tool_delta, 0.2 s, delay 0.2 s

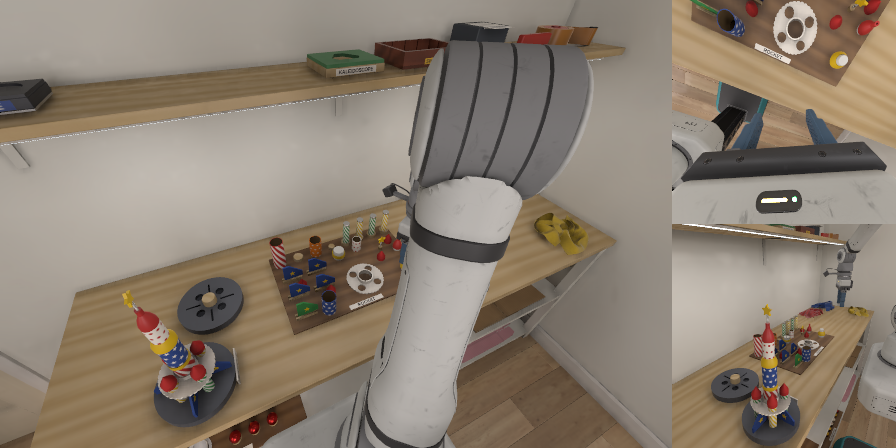R 189 522 489, 0 100 0, 62 0 78, 62. Camera 1586, 0 66 75, 100 0 0

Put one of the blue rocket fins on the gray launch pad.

R582456541500500464462
